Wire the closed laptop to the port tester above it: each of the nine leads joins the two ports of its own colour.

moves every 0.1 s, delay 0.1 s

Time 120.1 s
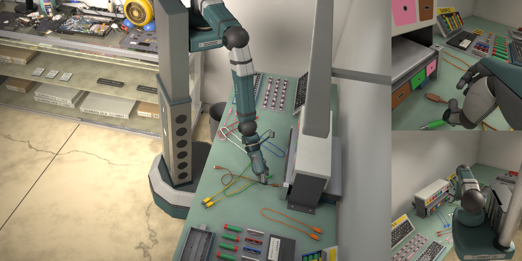C544 R578805498547588490480500402013t517527606i517567608m507544574e541684572

R522515496501496501500
R520518496500496501500
R513517497
R506514499500499500500
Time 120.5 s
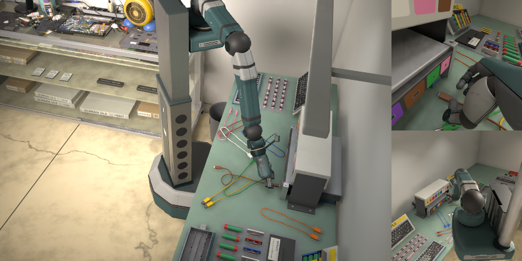C544 R586812497546588493484500401013t517527606i517567608m507544574e544694574

R502509500
R500505500
hold
hold
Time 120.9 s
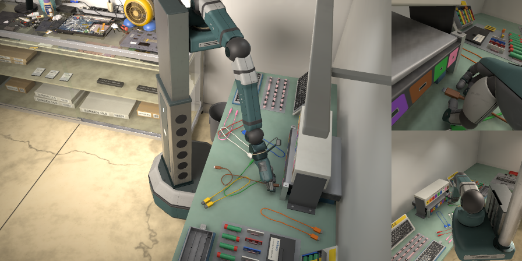C544 R587815496546588493485500401013t517527606i518566608m507544574e544697574

hold
hold
Rt500501500
hold
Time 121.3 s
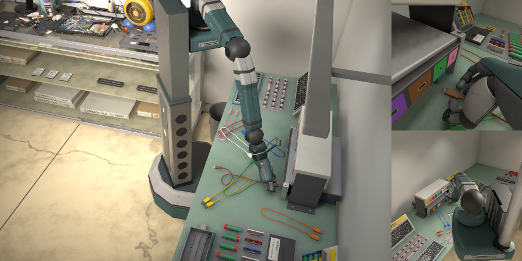C544 R587815496546588493485500401013t518527606i518566608m507544574e544697574

Rt500505500i500495500
hold
Ri501495500
Rt500502500i501495500
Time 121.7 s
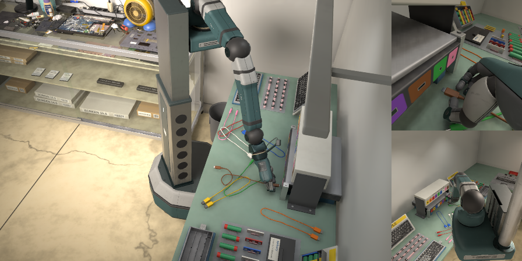C544 R586815496546588493485500401006t518531606i518562608m507544574e544697574

Ri501495500
Rt500502500i500495500
Rt500499500i500499500
Rt500502498i500498498m500500499
